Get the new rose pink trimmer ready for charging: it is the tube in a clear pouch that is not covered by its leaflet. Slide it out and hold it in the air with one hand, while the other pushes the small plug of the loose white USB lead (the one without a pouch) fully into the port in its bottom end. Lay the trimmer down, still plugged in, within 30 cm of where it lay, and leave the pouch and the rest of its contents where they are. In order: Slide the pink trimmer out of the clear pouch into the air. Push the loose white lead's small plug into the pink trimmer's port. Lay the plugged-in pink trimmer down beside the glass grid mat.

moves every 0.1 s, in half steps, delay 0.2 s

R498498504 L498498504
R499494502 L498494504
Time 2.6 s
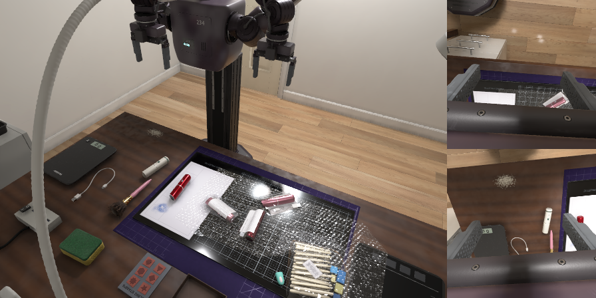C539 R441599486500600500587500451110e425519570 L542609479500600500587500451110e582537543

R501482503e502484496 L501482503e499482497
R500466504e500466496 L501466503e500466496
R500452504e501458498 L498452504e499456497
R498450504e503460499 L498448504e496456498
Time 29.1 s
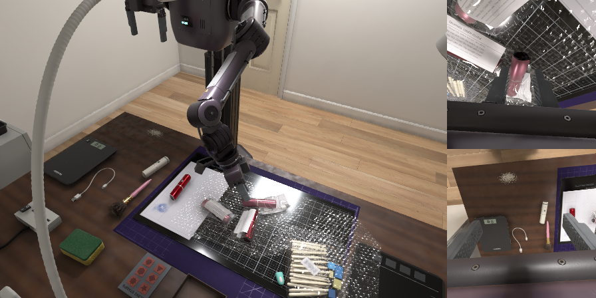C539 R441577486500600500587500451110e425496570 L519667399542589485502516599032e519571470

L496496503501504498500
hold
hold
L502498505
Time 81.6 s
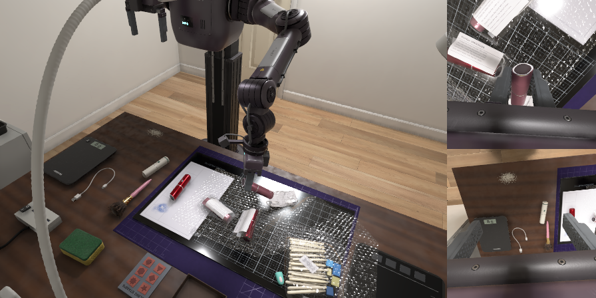C539 R441577486500600500587500451110e425497571 L520657402492599492504508600025e552564473

hold
hold
L496496504499498497500
L487496507
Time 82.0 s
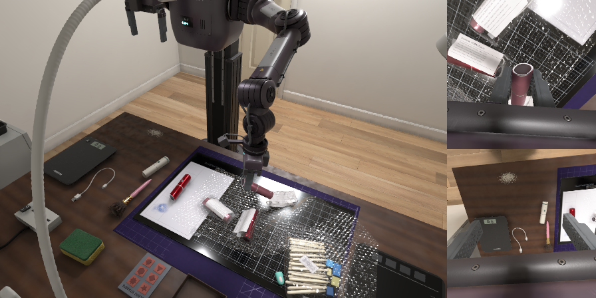C539 R441577486500600500587500451110e425497571 L520658402492599493504508600025e552564473

L479496507498500495500
L476494508498500490500
L471490512499500484500
L468488515498498477500
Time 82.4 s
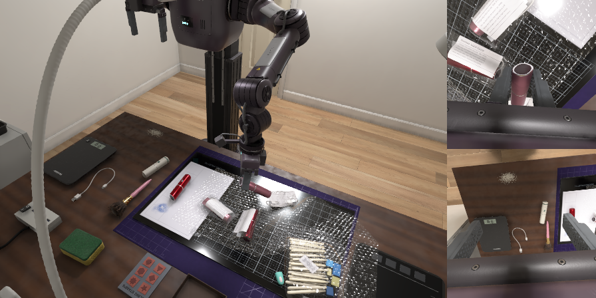C539 R441577486500600500587500451110e425497571 L517657402496600492504508600025e549563472

L467488517498496472500
L469488518498496472500
L477488515498496477500
L485490512497498483500
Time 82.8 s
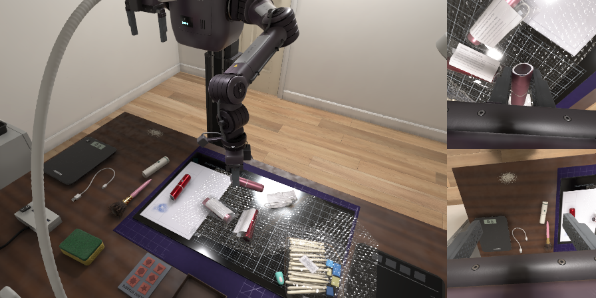C539 R441577486500600500587500451110e425497571 L511656404511599491503508600025e540562470

L493494510
hold
L501498503500500500500
hold
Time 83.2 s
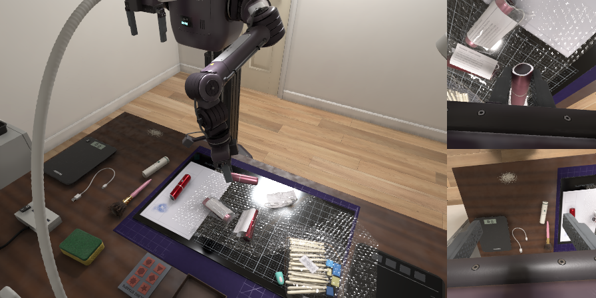C539 R441577486500600500587500451110e425497571 L507654406523597490503509600025e532562469

hold
hold
R495508497497512501460 L496490507498494504500
R489518490496526500460 L494484513497486510500
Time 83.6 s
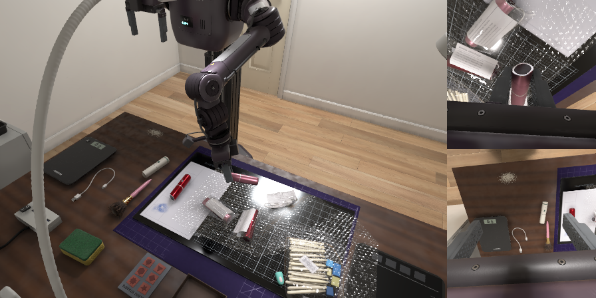C539 R441577486500600500587500451110e425497571 L507654406523597491503509600025e531562469

R482528482493538501460 L490476515495478515500
R477536475492548503500 L487470518494474517500e533480505
R475540474490554502460 L486468520495472520500e537476507
R473542473490556502460e470524458 L486468520494472521500e542484510
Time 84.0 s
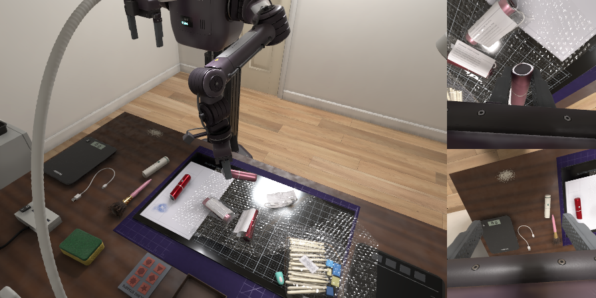C539 R438582482499600496574498432095e422499566 L505651408516598490489512599025e539559470

R473542473488554501460e466530456 L486468520495472522500
R475542474487554498460 L486470520498472521500
R475542474487554498460 L486472520499470520500
R475542474487552498500 L485472521499470520500
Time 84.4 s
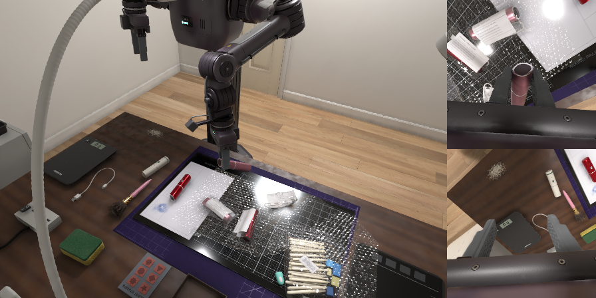C539 R433590476496600491544494410062e417503560 L502645411504599488469513594025e547556472

R475542474488552496500 L486472520498472521500
R475542474487554496500 L486472520500472522500
R473546473487554496500 L486474520503472521500
R476546472487552496500 L486476520504472520500
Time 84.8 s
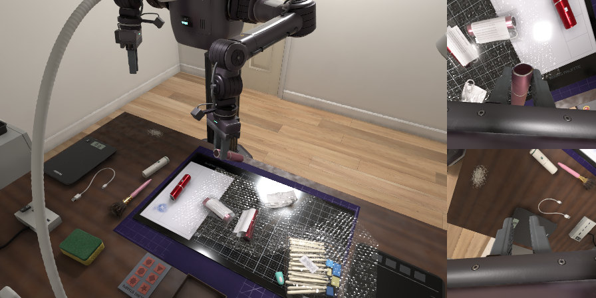C539 R427601468493598484499484401022e410511552 L499638416490598486445506583025e559557477

R476546472486554493500 L486476520505472521500
R475546474484552492500 L486476520504474522500
R473546473484552492500 L486478520504474522500
R475548474485552490500 L485478521507472521500
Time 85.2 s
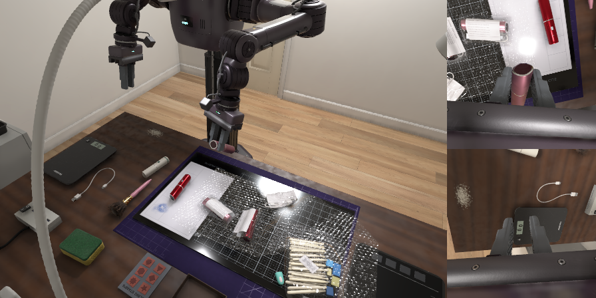C539 R422612461490597478458475413022e405519546 L496633419477596485428493569025e567559481

R475548474485552490500 L486480520509474522500
R475548474483552489500 L486480520509474522500
R476548472483550489500 L486480520510474521500
R475548474481550488500e480560477 L486480520512474521500
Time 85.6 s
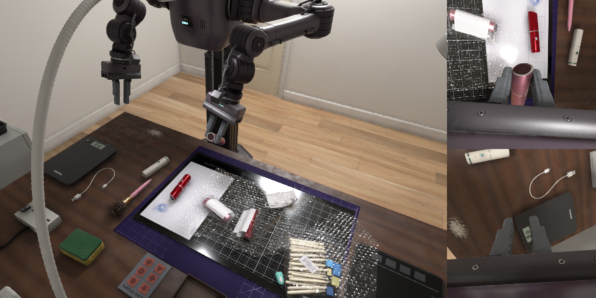C539 R416623455486595472426471440022e401529540 L492629423463592484418476552025e573561485

R475550474482550487500e479566478 L486482520511476523500
R475552474483550485500 L486482520512476524500
R475550474480550486500 L486484520513476522500
R475552474480550486500 L487484522514478521500
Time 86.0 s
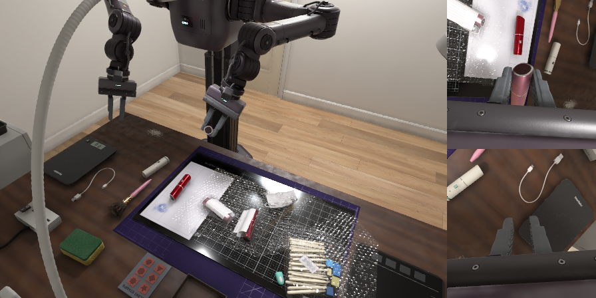C539 R412633449484593466408473472022e397539537 L490626426453587483415461535025e578562489

R475552474481548484500 L486484520516478521500
R476554472480548481500 L486486520515478523500
R474558471479548483500 L486486520517478524500
R476562472481544484500 L486486520518480522500
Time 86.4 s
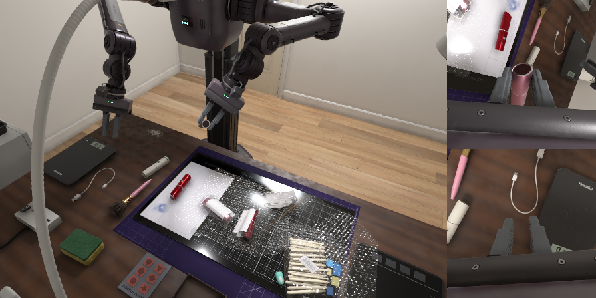C539 R406647441480589460402486517022e395555533 L486622430441578482420442511025e583565495

R481566475487528489500 L486488520518480522500
R484566479494512495500 L487488521518480522500
R488552485e530560490 L491490518516484517500
R493534492497500501500e524546492 L492492512512490513500
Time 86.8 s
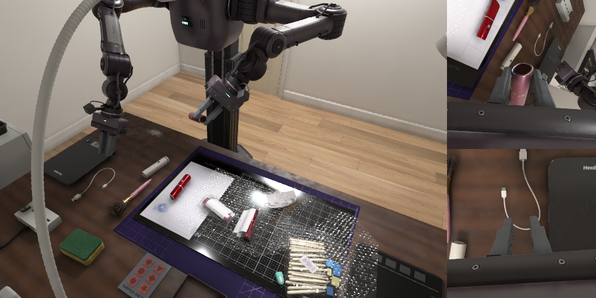C539 R401662434478587456410499544022e399569530 L483620434430569482431428490025e587566499

R496518498e519526494 L494496508505496507500
Re511512496
L501498503
hold
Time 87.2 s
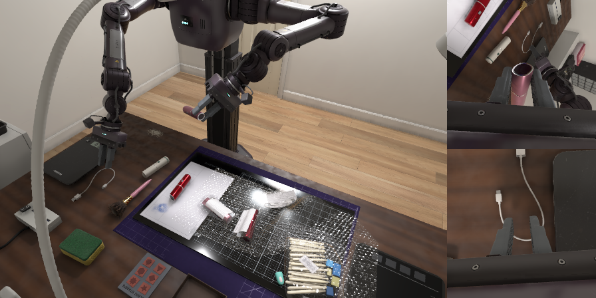C539 R399669432478587455410500545022e402575530 L481619436426565482438424481025e588566501

hold
hold
hold
R499496506 L499498502
hold
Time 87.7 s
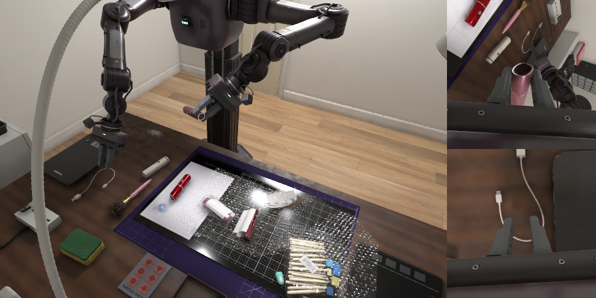C539 R399669432478586455410500544022e402575530 L482619436426565482438424481025e588566501

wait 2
R500498504
R500500504
R498504504
R498506504
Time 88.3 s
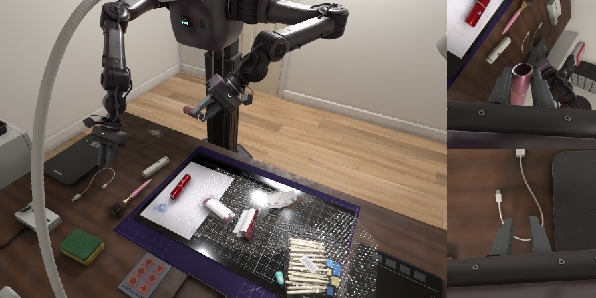C539 R399668432478586455410500544022e401575530 L482619436426565482438424481025e588566501

R498508504 L499498502
R498508504
R499508502
R499508502
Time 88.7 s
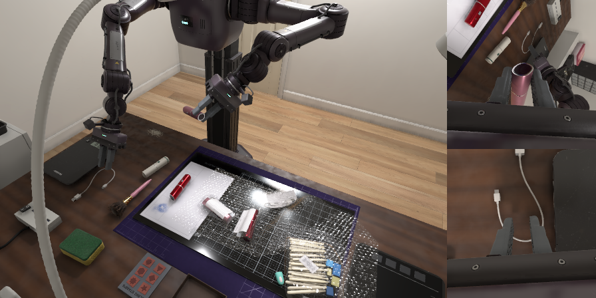C539 R399670432478586455410500544022e402576530 L482619435426565482438424481025e588566501

R500508504
R498508504
R498508504
R501508503
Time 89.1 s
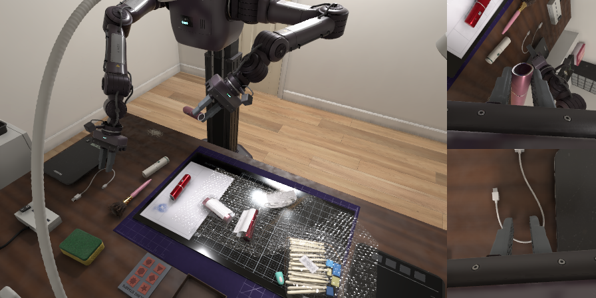C539 R399673432478586455410500544022e403578530 L482619435426565482438424481025e588566501

R499506502
R498504504e509518500
R499502506e504520500
R497504505e509514500
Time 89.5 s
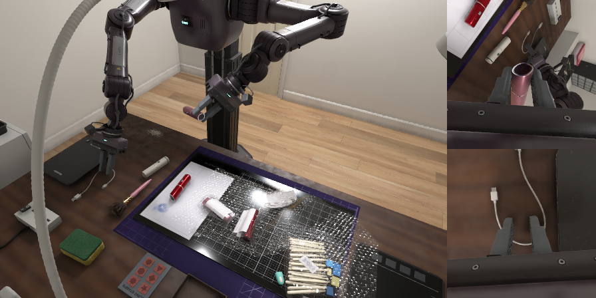C539 R399675432478586455410500544022e405580530 L482619435426565482438424481025e588566501

R498502504
R500502504
R500502504
R500504504
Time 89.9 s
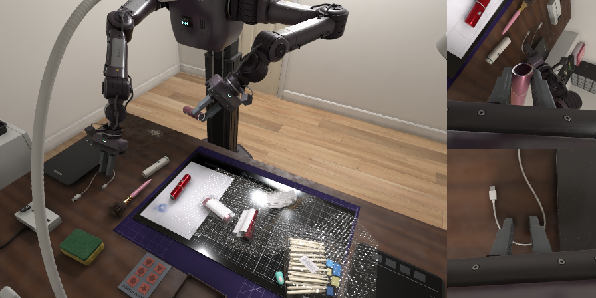C539 R399676432478586455410500544022e404582530 L482619435426565482438424481025e588566501

R500504504
R500502504
R500504504
R500508504
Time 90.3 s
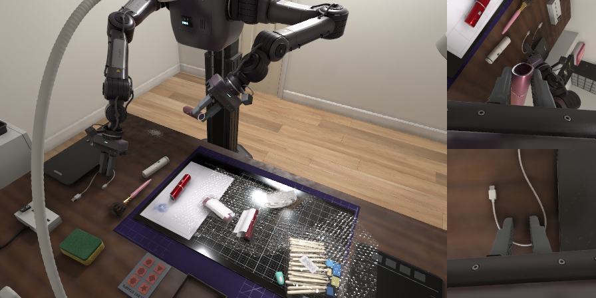C539 R399677432478586455410500544022e405582530 L482619436426565482438424481025e588566501

R500498504
hold
hold
hold
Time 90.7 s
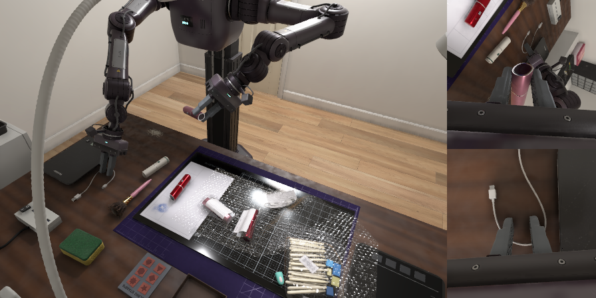C539 R399677432478586455410500544022e405582530 L482619435426565482438424481025e588566500

hold
hold
R504500515503500499500
R511500528506500496500
R520500539509500496500
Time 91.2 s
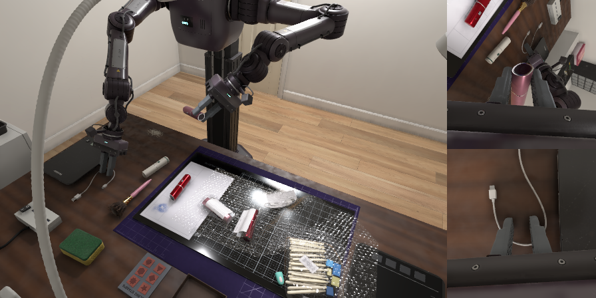C539 R399677432478587456410500544022e404582530 L482619435426565482438424481025e588566501

R527500549510500494500
R529500553510500494500
R528500552512500495500
R528500552513500493500
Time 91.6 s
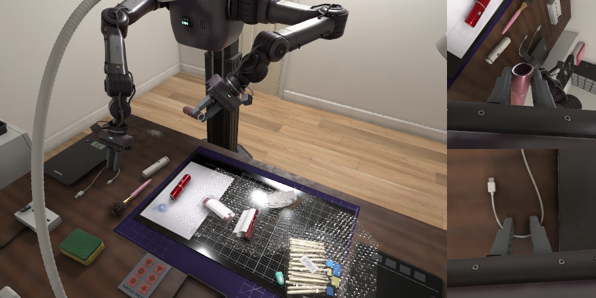C539 R404677442481590462410500545022e398579532 L482619436426565482438424481025e588566501

R528500552513500493500
R529500550512500495500
R527500549512500495500
R526500551512500495500
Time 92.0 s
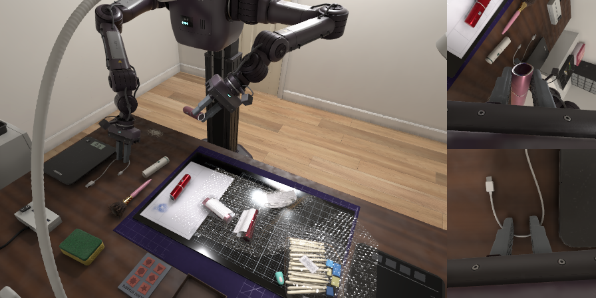C539 R410677452485594470410500544022e393577534 L482619435426565482438424481025e588566501

R526500551513500493500
R527500549511500492500
R527500549512500495500
R529500550512500495500
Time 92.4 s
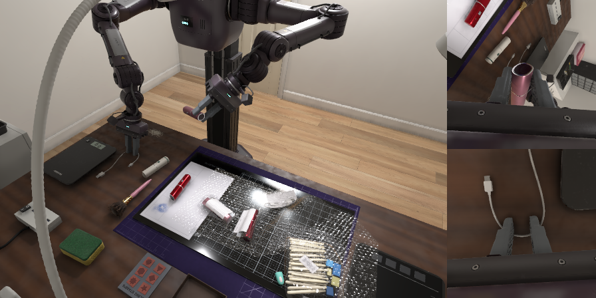C539 R415677462489597477410500545022e391576535 L482619435426565482438424481025e588566501

R528500547510500494500
R520500539509500496500e501496498
R514498530508500497500
R506494514505500498500
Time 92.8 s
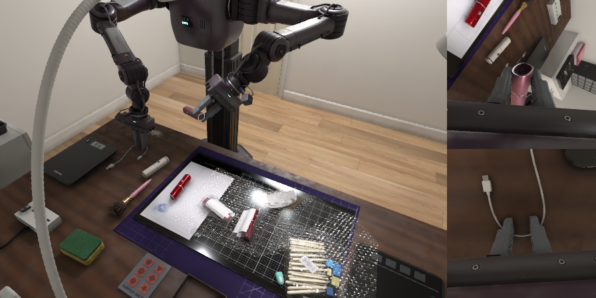C539 R422678473493599485410500544022e388576537 L482619436426565482438424481025e588566501

R500488500504500497500
R500482482504500497500
R501478467504500497500
R505480454504500496500
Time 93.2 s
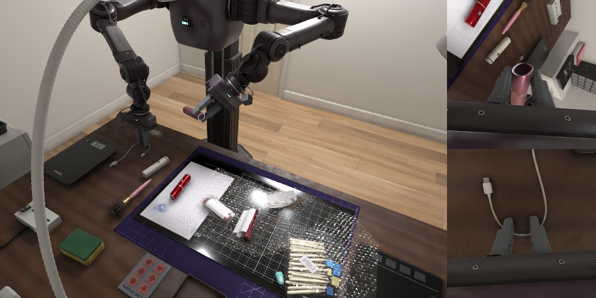C539 R422675472495599489410500544022e390574536 L482619436426565482438424481025e588566501

R508484448506498496500
R508488457
R506492470503500499500
R503494486
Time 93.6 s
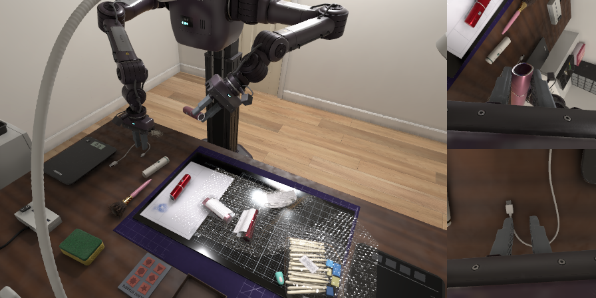C539 R424672462497600493410500544022e401574530 L482619435426565482438424481025e588566501

hold
hold
hold
hold
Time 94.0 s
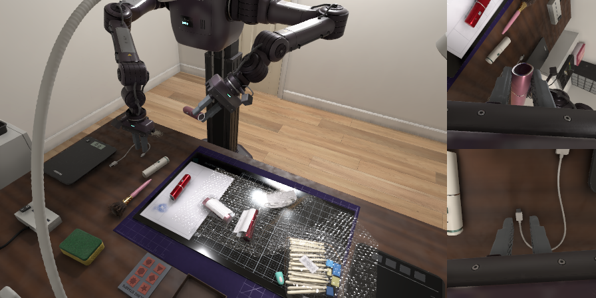C539 R425672459497600494410500544022e404574529 L482619436426565482438424481025e588566501

hold
R500504504
R502510505
R505516507
R506518505
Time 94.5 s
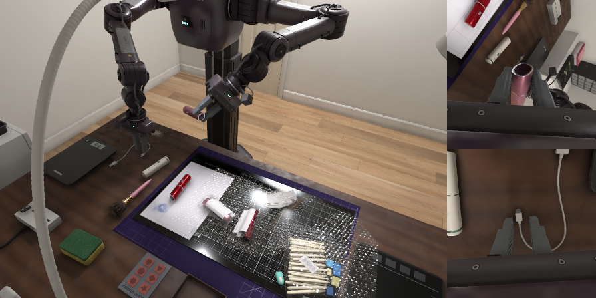C539 R425673460497600494410500544022e404575529 L482619435426565482438424481025e588566501

R504516504
R503512504
R500508504
R500504504
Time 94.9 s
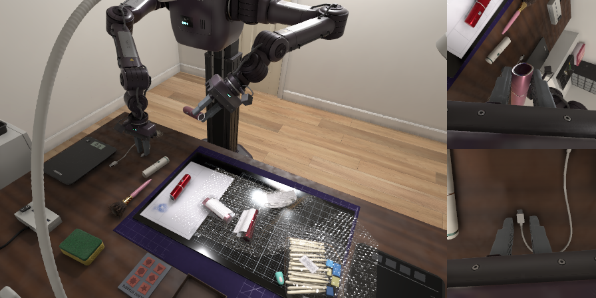C539 R426676460497600494410500544022e405577529 L482619435426565482438424481025e588566501

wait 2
R498498504
hold
R498498504500502500478
hold
R501500503
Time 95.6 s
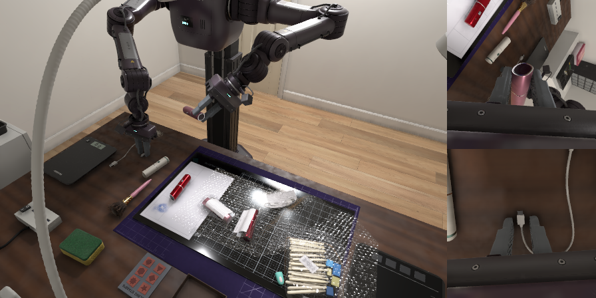C539 R426678460497600494410500544022e406578529 L482619435426565482438424481025e588566501

hold
hold
R498498504
hold
